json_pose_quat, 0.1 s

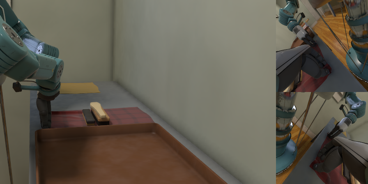R 265 -78 15, 1 0 -100, 1 100 0, 23, tips 14 15 124, 21 54 125, 4 53 125. L 266 92 15, 0 -1 -100, 0 100 -1, 12, tips 15 -26 124, 21 -53 125, 4 -53 125. Base. Camera 261 -1173 353, 26 94 -21, 97 -26 3
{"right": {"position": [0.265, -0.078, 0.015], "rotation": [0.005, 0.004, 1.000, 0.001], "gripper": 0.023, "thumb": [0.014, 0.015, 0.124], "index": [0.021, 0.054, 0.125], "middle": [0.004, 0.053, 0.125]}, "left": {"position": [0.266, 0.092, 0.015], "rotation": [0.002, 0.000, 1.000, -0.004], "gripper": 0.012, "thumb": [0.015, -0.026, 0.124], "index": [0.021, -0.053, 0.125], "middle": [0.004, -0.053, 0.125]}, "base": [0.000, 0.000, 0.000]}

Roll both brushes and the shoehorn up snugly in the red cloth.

{"right": {"position": [0.265, -0.079, 0.010], "rotation": [0.003, 0.004, 1.000, 0.003], "gripper": 0.005, "thumb": [0.015, 0.019, 0.124], "index": [0.022, 0.050, 0.125], "middle": [0.004, 0.047, 0.125]}, "left": {"position": [0.266, 0.093, 0.011], "rotation": [0.000, 0.000, 1.000, -0.006], "gripper": 0.007, "index": [0.021, -0.048, 0.125], "middle": [0.004, -0.048, 0.125]}}
